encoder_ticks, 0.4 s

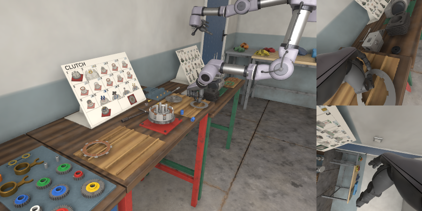R joints 71 -4 17 104 97 -152, 643 -365 338, -59 -67 -45, 68 -71 16, 96, tips 15 -12 123, 26 105 124, 5 106 125, -16 106 122, -40 102 103. L joints -2 11 92 35 -60 -43, 442 277 10, 1 0 -100, -80 60 -1, 3, tips 14 -32 109, 22 -56 110, 5 -44 66, -12 -41 58, -27 -38 54. Torso joints 599. Base. Camera 16 1377 492, 48 -78 -40, -85 -53 2
2861,2004,2241,3232,3147,318,96,15,-12,123,26,105,124,5,106,125,-16,106,122,-40,102,103,2022,2175,3094,2448,1365,1559,3,14,-32,109,22,-56,110,5,-44,66,-12,-41,58,-27,-38,54,599,0,0,2048

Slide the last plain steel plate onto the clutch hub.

2861,2004,2241,3232,3147,317,96,15,-12,123,26,105,124,5,106,125,-16,106,122,-40,102,103,2007,2196,3192,2436,1303,1626,0,16,-42,104,21,-47,104,5,-44,64,-11,-41,57,-27,-39,53,599,0,0,2048
